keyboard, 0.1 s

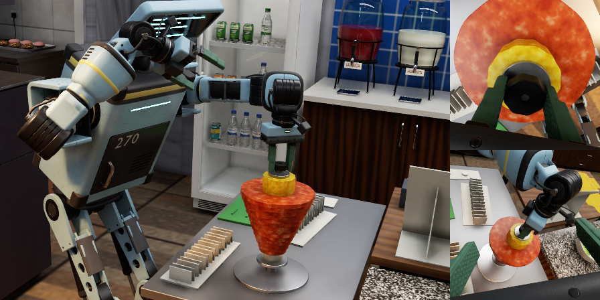R -37 282 1509, 77 49 42, 64 -58 -50, 110. L 179 533 1556, 0 100 0, -94 0 -34, 40. Base. Camera 869, 2 30 95, 100 -5 0

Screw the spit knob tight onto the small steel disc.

L> x11
